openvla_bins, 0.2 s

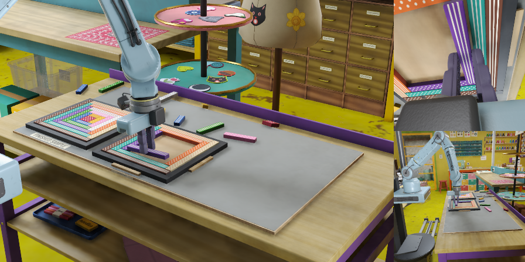R -109 33 1361, 7 93 36, -60 33 -73, 15. Base. Camera 1352, -1 -91 -41

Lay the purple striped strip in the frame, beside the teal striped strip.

127 130 130 128 129 129 0 128 128 128
